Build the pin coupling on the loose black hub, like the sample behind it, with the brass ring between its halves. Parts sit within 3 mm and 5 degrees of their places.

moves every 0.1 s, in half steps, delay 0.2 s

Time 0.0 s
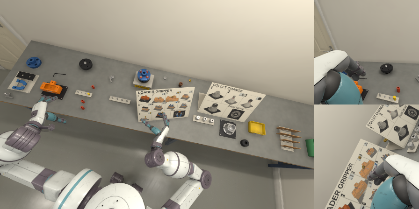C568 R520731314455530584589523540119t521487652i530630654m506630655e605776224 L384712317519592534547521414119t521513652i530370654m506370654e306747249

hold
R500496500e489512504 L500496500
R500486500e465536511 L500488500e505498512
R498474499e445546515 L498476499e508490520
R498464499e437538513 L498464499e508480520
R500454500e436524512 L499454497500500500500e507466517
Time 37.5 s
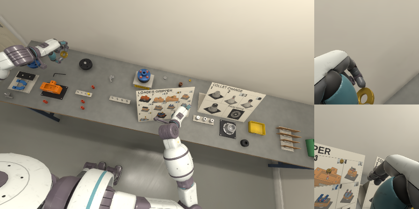C568 R562736325523594526563466570119t521486652i530630654m506630655e567728187 L375708407513595530461533414023t523472634i525414636m509445579e260676305

Le504536505
Le504536505
Le506536504
Le506538504
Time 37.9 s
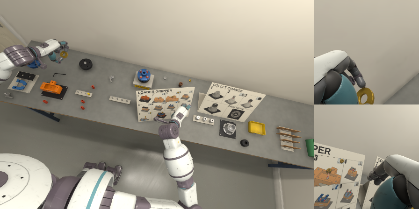C568 R562736325523594526563466570119t521486652i530630654m506630655e567729187 L375708407513595530462533414023t523472634i525414636m509445579e261683306

Le509538505
Le509540505
Le511540506
L502500499e514544507
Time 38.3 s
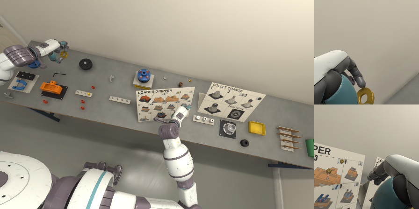C568 R562736325523594526563466570119t521486652i530630654m506630655e567729187 L375708407513595530462533414023t523472634i525414636m509445579e262691306

Le514544507
Le516546506
L500502500501500502500e518548507
Le521550508
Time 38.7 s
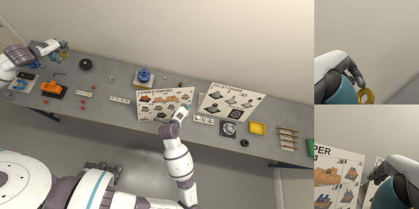C568 R562736325523594526563466570119t521486652i530630654m506630655e567728187 L375708407514594530462533414023t523472634i525414636m509445579e265700307

L502500499e524552509
Le527554508
Le530554509
Le534556509
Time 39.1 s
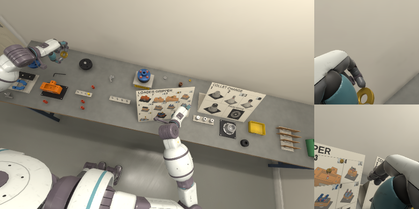C568 R562736325523594526563466570119t521486652i530630654m506630655e567729187 L375708407513594530461533414023t523472634i525414636m509445579e269710309

Le537560510
Le542560510
Le543558509
Le532538508
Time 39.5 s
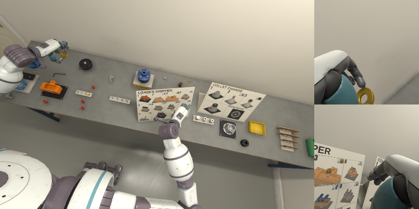C568 R562736325523594526563466570119t521486652i530630654m506630655e567729187 L375708407514594530462533414023t523472634i525414636m509445579e275722310

hold
hold
hold
E503499
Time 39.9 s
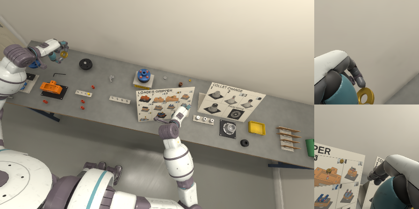C568 R562736325523594526563466570119t521486652i530630654m506630655e567729187 L375708407513594530462533414023t523472634i525414636m509445579e281730311

E521490
E551474
E585457
E609445
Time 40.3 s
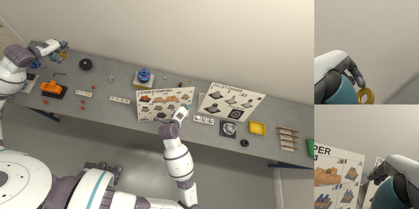C568 R562736325523594526563466570119t521486652i530630654m506630655e567729187 L375708407513594530462533414023t523472634i525414636m509445579e281730311

E616442
E602448
Lt501489496i502513496 E571464
hold
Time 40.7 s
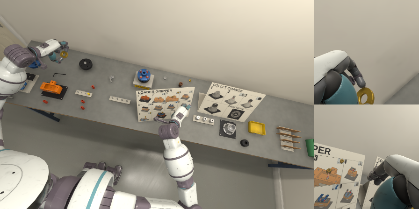C568 R562736325523594526563466570119t521486652i530630654m506630655e567729187 L375708407513594530462533414023t523472634i525414636m509445579e281730311

hold
hold
hold
hold
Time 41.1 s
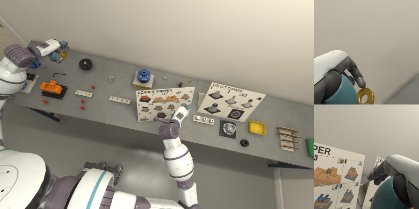C568 R562736325523594526563466570119t521486652i530630654m506630655e567729187 L375708407513594530462533414022t523472634i525414636m509445579e281730311

hold
L499510506498498501500
L499522514496496501500
L496538526493494502500
L492548533493490502500
L490562541491488504500
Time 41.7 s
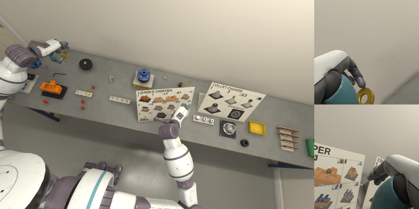C568 R562736325523594526563466570119t521486652i530630654m506630655e567729187 L375710408512595529463531413022t523472634i525414636m509445579e282731312

L491572545489486503500
L489578551488486505500
L487584552486484505500
L487586554486484505500
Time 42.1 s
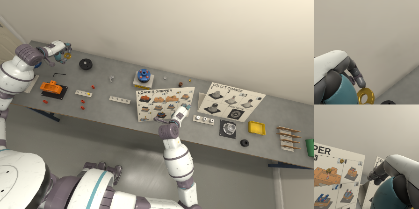C568 R562736325523594526563466570119t521486652i530630654m506630655e567729187 L373723416508597523469524408022t523472634i525414636m509445579e286734313

L486586556486484505500
L488584557487484503500
L486584556487482503500
L488580550489484503500
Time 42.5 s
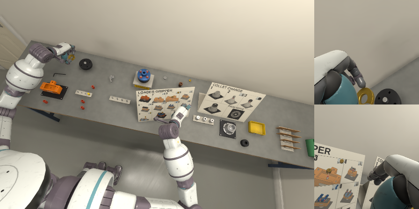C568 R562736325523594526563466570119t521486652i530630654m506630655e567728187 L370741427503599513479513403022t524472634i525414636m509445579e292738316

L489570545491486504500
L491556537493490502500
L494544532494492501500
L494530523496494501500
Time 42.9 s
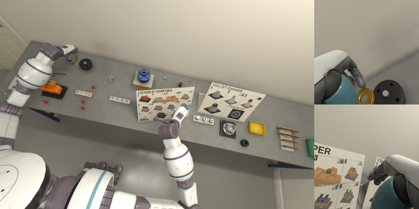C568 R562736325523594526563466570119t521486652i530630654m506630655e567728187 L368756436501600504488504401022t524472634i525414636m509445579e301741320

L497520514498494501500
L497510505
hold
hold
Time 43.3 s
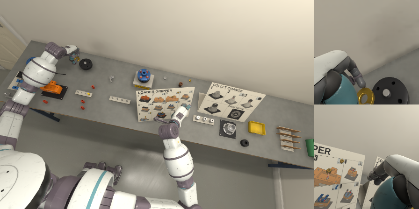C568 R562736325523594526563466570119t521486652i530630654m506630655e567729187 L366765442500600499494499400022t524472634i525414636m509445579e305741322

hold
hold
L502500500
hold
